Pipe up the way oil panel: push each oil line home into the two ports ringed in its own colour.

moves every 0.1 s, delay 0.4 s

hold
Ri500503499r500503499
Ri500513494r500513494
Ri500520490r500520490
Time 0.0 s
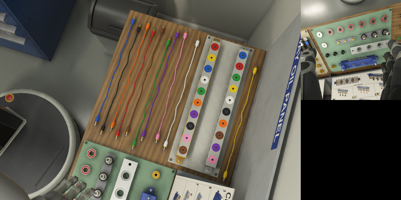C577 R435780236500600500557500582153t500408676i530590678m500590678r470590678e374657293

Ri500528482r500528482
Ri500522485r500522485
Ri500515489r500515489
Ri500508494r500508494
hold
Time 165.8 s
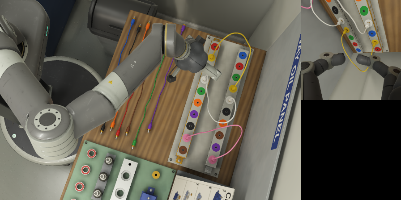C577 R544799349553584495441541569023t500476658i530625657m500522660r470625657e442708285

R486494486486495512500e506485516
R488495485486494512500
R489496484486494512500
R491497483486495512500
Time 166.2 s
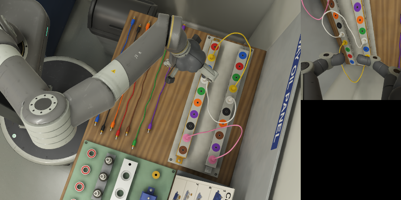C577 R536796342537591480426542553023t500476658i530625657m500522660r470625657e443700291

R493498481486495512500
R495500479486494512500e511500513
R497501478487494512500e512504511
R500503476487495511500e514505512
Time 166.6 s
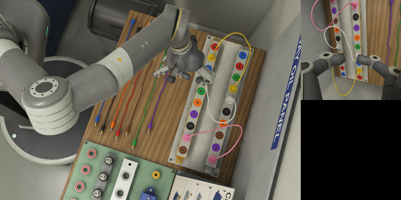C577 R531794334523590464415537537023t500476658i530625657m500522660r470625657e446695298

R504504475486495511500e516508512
R507506473486494511500
R511508470486494511500
R514509467486494511500e519519509
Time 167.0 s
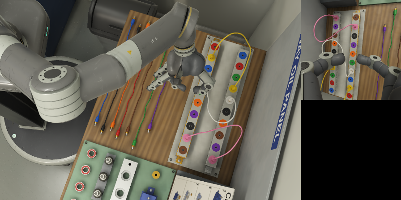C577 R529794324512585448406526522023t500476658i530625657m500522660r470625657e451696303

R517511467486494511500e519524507
R519515465487494510500e519528506
R520519465487494510500e518532505
R520523468489495508500e517535503
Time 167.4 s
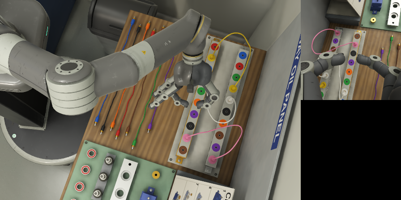C577 R533797310503573432401512509023t500476658i530625657m500522660r470625657e458702308

R519528472492496506500
R518531478495497503500
R516532483497498501500
R516533487e508533502
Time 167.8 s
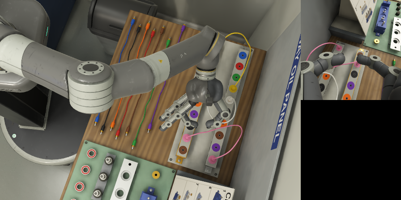C577 R541804296498561421400498501023t500476658i530625657m500522660r470625657e466716310

R515533488e506533501
R512528491e505527502
R508520494e503520501
R504511497e501509500
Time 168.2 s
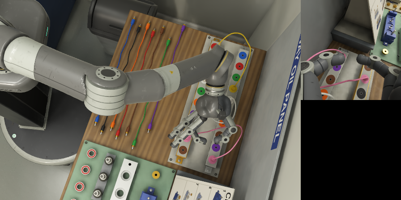C577 R549819286497556417400492498023t500476658i530625657m500522660r470625657e472731312

hold
hold
hold
R501505497
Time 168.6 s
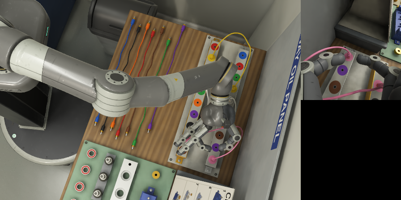C577 R553828283497556417400492498023t500476658i530625657m500522660r470625657e473740313

R500511494
R500512492
R500509491
R499507491
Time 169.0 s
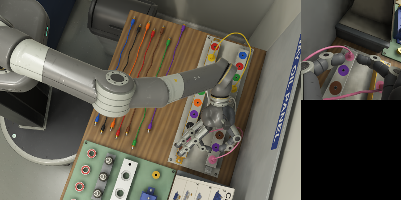C577 R553829283498556417400493498023t500476658i530625657m500522660r470625657e473741313

R499505491
R500503490
R500501490r500499501
Rr500498502
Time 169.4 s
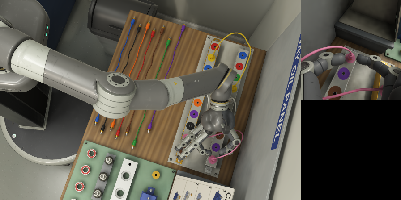C577 R553832279497556417400492498023t500476658i530625657m500522660r470625657e473744312

R500500498
hold
Rt500504500m500496500
Rt500505500m500495500
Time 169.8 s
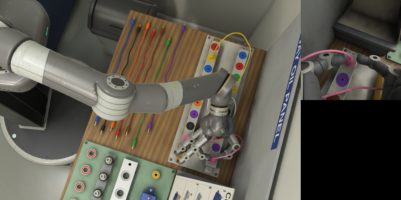C577 R553833276497556417400492498023t500476658i530625657m500522660r470626656e473744311

Rm500495500
Rt500504500m500495500r500499500
Rt500503500m500495500
Rt500503500m500495500
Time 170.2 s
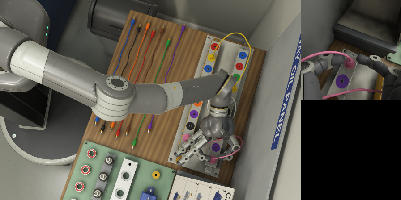C577 R553833276498556417400492498021t500477658i530625657m500520660r470625657e473744311

Rt500504500m500495500r500501499
Rt500504500m500495500
Rt500504500m500495500
Rt500504500m500495500
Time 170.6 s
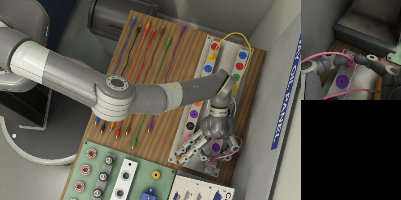C577 R553833275498556417400493498009t500482658i530625657m500514660r470623657e473744310

Rt500505499m500494499
Rm500494499
Rt500502499m500496498
Rt500505496i500496503m500490494r500498503
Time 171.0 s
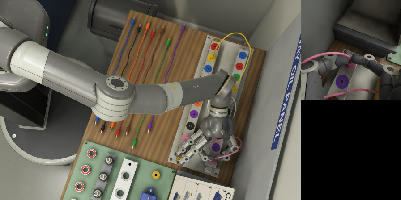C577 R553833276498556417400493498003t500485658i530625657m500510661r470624657e473744310

Rt500509495i500493506m500485491r500495505
Rt500510494i500493506m500484490r500493506
Rt500508495i500492506m500486492r500493506
Rt500505497i500492506m500491495r500492506
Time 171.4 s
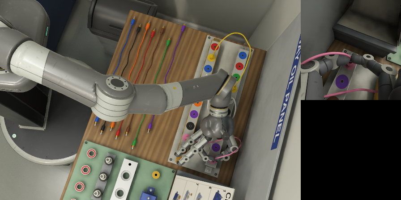C577 R553833276498556417400493498000t500486659i530624658m500509661r470624657e472744310

R501501500t500503498i500492506m500494497r500492506
R501504500
R500508500i500498501m500494497
R500511500i500502498r500499500
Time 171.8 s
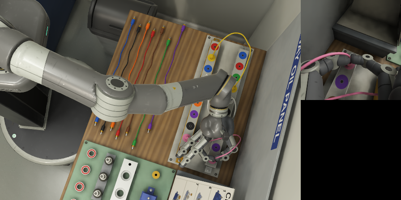C577 R553833275498556417400493498000t500487658i530614665m500507660r470617663e472744310

R500513500r500500499
R500513500r500501499
Ri500502499r500502499
hold
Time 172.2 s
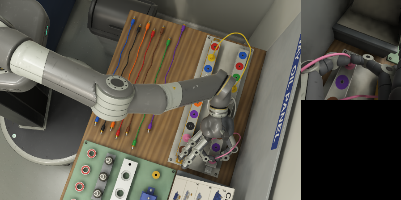C577 R553834275498556417400493498000t500487657i530611668m500508659r470611667e473745311

hold
R499507501e499506497
R500503501t500502500e499503498
R500503500t500499500i500503498m500498499r500503498
R500503500t500494500i500508494m500506500r500508494
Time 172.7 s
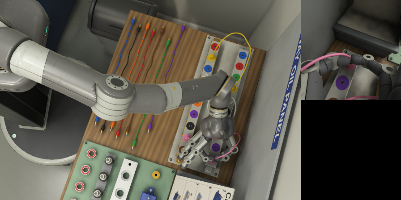C577 R553834275498556417400493498000t500487657i530614666m500508659r470614666e473745311

R500503500t500491500i500510492m500511500r500510492
Rt500491501i500508493m500511501r500509492
Rm500509501r500507494
Rt500497500m500504500r500505496
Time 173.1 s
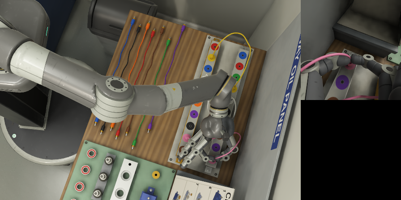C577 R553834275498556417400493498001t500486657i530617664m500510659r470616664e472745310

Rt500499500m500501500r500503497
hold
hold
R500499501r500503497
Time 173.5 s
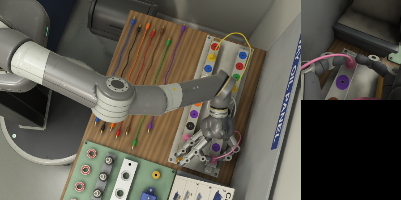C577 R553834275498556417400493498020t500478658i530623659m500521660r470627655e472745310

R500494507r500504496
R500488513r500504495
R496482516
R490477515
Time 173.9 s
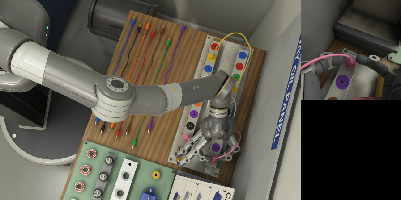C577 R553834275498556417400493498020t500477658i530623659m500521660r470624657e472745310

R483475513501503500500r500503497
R478476511502506501500r500503497e494476495
R474479509503510502500e496480498
R471484507504515503500r500503497e497484501
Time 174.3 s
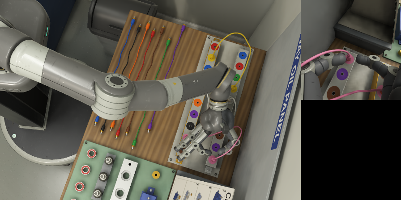C577 R550826283498556417400493498020t500477658i530623659m500521660r470624658e472738311

R469488507507516504500
R467492508510516503500
R466495507512515502500
R466498507513513502500e484487481
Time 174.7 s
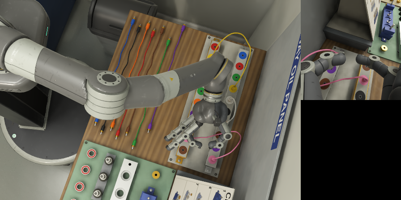C577 R540818286486559421401491511020t500477658i530623659m500520660r470623658e470728309

R467500507514512501500
R470501506513511501500
R477501505511508501500
R485501504508505500500
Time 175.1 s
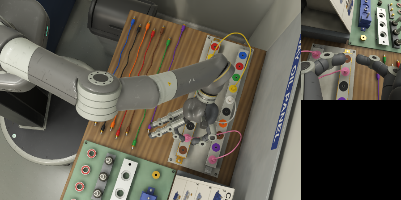C577 R524816291470571437405485529020t500477658i530623659m500520660r470623658e464720304

R493500502504503500500
R498500500
hold
hold
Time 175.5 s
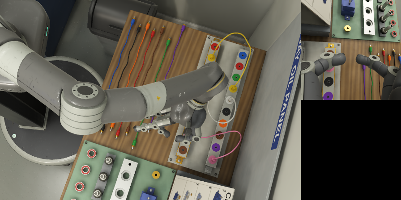C577 R514816294463580452409480537020t500477658i530623659m500520660r470623658e457715297

hold
hold
R500501500502502498500t500499500m500501500
R499501499505504495500e488501486
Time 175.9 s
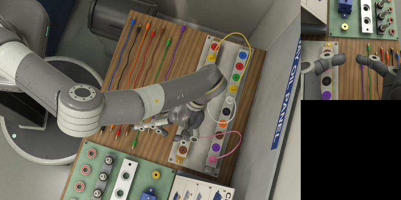C577 R514816294463580454410480537020t500477658i530623659m500520660r470623658e457715297

R498501498508505491500
R498502497510506489500
R499501498511507488500
R499502498511507488500
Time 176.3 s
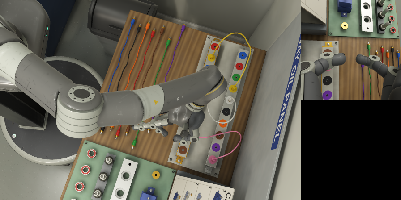C577 R513817294465584459410483540021t500477658i530623659m500521660r470623658e454715294

R498502497511507488500e467505472
R498502498512507487500
R498502498512507487500
R498503498512507488500
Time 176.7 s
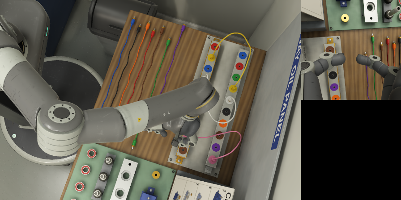C577 R513818293477594474412491547022t500476658i530623659m500521660r470623658e443714283

R498503498511507488500
R498503498511507487500e462518478
R498503498511507487500
R499504498512507488500
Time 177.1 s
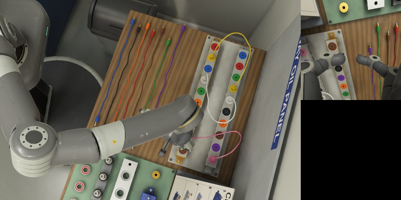C577 R513819293496600495417500556022t500476658i530623659m500521660r470623658e427718272

R500504498512507488500
R500505498511507487500
R500505499511507487500e461533488
R500505500511507487500
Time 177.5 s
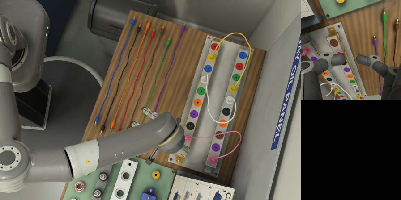C577 R513820292513599509424504565022t500476658i530623659m500521660r470623658e411726264

R502506500511507488500
R503507499512507488500
R504507500512507487500
R506508500511507487500
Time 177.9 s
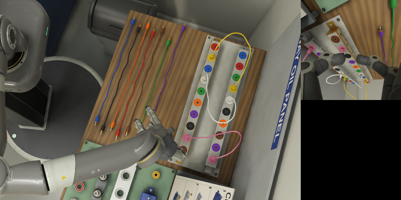C577 R514823292536590524434507575022t500476658i530623659m500521660r470623658e395739259

R509510501511507487500e477547506
R512512502511507487500e481550509
R514512503510507488500e486547511
R514511503509506489500e490545513
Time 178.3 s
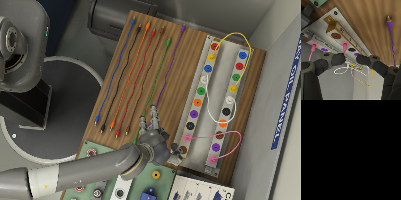C577 R516825292553578533442505581022t500476658i530623659m500521660r470623658e382756259

R511509502507505492500
R507506502505504494500
R503503500
hold
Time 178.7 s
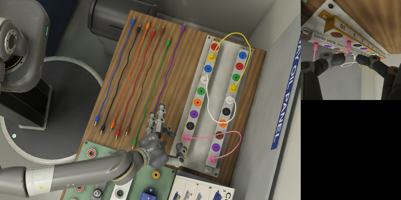C577 R523830293571560538452501588022t500476658i530623659m500521660r470623658e376776264

hold
R500500501
hold
hold
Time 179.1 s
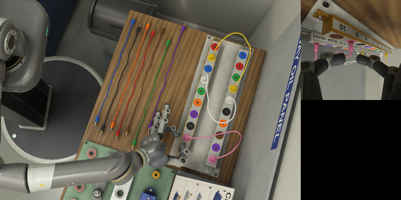C577 R524831293574556538454500589022t500476658i530623659m500521660r470623658e375782266

R505503503501500500500
R510505506
R512505508
R510503507
R508501505
R508500504
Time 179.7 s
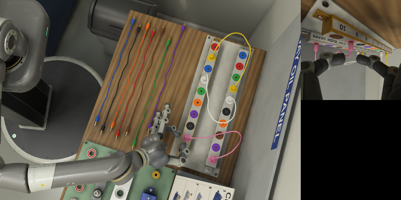C577 R526832294574556538454500589022t500476658i530623659m500521660r470623658e377783266

hold
hold
hold
R500500500t500505500m500495500r500501499
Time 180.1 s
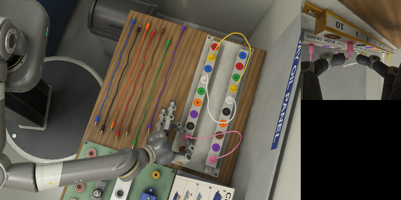C577 R531833297574556538454500589022t500476658i530623659m500521660r470623658e382783265

hold
Rt500505500m500495500
Rt500504500m500495500
Rt500503500m500495500
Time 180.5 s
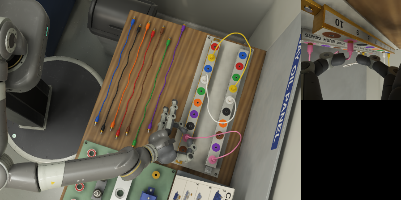C577 R531833297574556538454500589021t500477658i530623659m500521660r470623658e382783265

Rt500503500m500495500
Rt500504500m500495500
Rt500505500m500495500
Rt500505499m500495500
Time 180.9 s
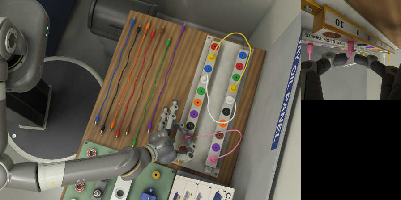C577 R531833297574556538454500589010t500482658i530623659m500514660r470622659e382783265

Rt500505499m500495500
Rt500506499m500494499
Rt500501499m500497499
Rt500504497i500501499m500493496r500502498
